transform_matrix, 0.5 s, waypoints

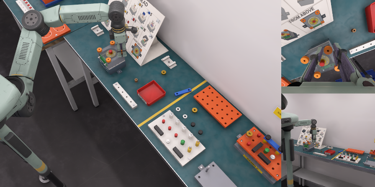R 750 -136 121, 0 0 -100, -70 -71 0, 32. Base. Camera 48 -783 1144, 44 34 -83, 58 -82 -3
matrix: 0.712 -0.703 -0.002 0.750 -0.703 -0.712 0.000 -0.136 -0.001 0.001 -1.000 0.121; gripper: 0.032
base: 0.000 0.000 0.000

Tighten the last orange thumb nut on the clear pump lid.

matrix: 0.958 0.287 0.000 0.749 0.287 -0.958 -0.001 -0.136 0.000 0.001 -1.000 0.120
